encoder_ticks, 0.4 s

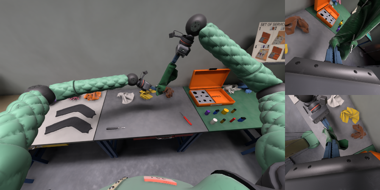R joints 69 54 -47 117 94 -100 -10, 695 -248 1302, 10 29 -95, 94 -34 -1, 2. L joints 74 31 -88 107 99 -30 -4, 697 -166 1091, 0 -87 -50, -91 -21 37, 3. Torso joints 819. Base. Head -5 44. Camera 147 -10 1582, 71 -6 -70, -9 -100 0
2835,2659,1510,3377,3114,905,1932,2,2884,2405,1042,3269,3171,1703,2006,3,819,0,0,2048,1991,2548

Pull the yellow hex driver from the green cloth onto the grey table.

2835,2659,1510,3377,3114,905,1932,5,2885,2405,1043,3270,3172,1702,2006,20,819,0,0,2048,1991,2548
